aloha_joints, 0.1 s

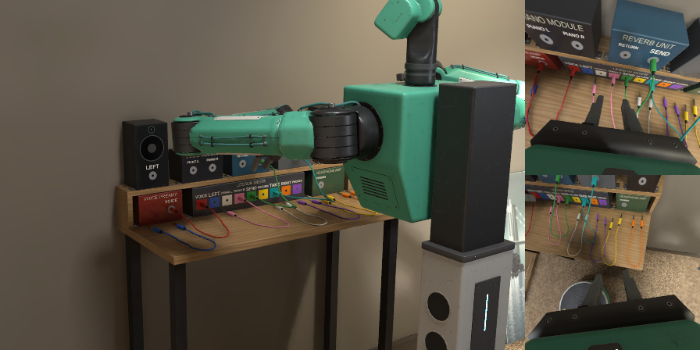R joints 86 86 -66 140 89 -80 35, 433 -332 282, 44 16 -88, 34 -94 0, 37. L joints 84 26 -89 106 45 -83 81, 659 46 174, 64 0 -77, 0 -100 0, 34. Torso joints 664. Base. Camera -1108 1249 632, 80 -55 -22, -56 -83 1
[1.466, 0.455, -1.545, 1.843, 0.793, -1.457, 1.421, 0.31, 1.499, 1.499, -1.147, 2.435, 1.558, -1.401, 0.613, 0.33, 0.664, 0.000, 0.000, 0.000]

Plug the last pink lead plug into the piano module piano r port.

[1.452, 0.479, -1.550, 1.841, 0.775, -1.459, 1.431, 0.31, 1.500, 1.497, -1.147, 2.433, 1.557, -1.403, 0.614, 0.33, 0.663, 0.000, 0.000, 0.000]
